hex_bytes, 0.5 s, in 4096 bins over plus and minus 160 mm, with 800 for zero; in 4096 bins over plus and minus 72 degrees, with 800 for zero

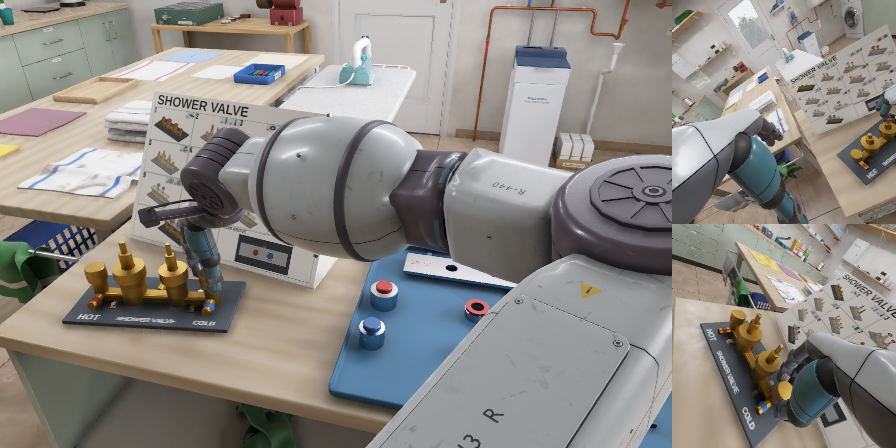R -208 477 647, 0 100 0, -46 0 89, 29, tips 21 33 153, 33 83 155, 9 82 155. L -563 233 646, 0 100 0, -22 0 -98, 119, tips 21 14 152, 30 -130 154, 6 -130 154. Camera 547, 0 51 86, 100 1 0

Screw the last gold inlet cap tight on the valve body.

8037FD7FD7FF7FF8DEF0C82C97177E7F074E7CB7FA74F7B37FF800800800800800000800800800800800800800800800
